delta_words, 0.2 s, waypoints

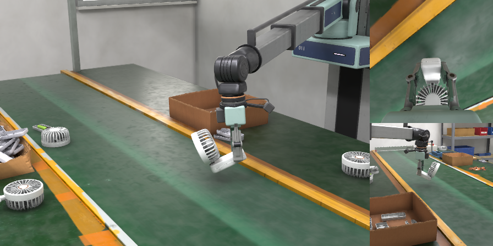R 134 476 1249, 7 99 -8, -1 -8 -100, 41. Camera 558, 0 30 95, 100 1 0

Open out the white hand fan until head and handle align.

R left 2 up 13 near 1 tipnear 3 cw 4 tipright 10 close 9
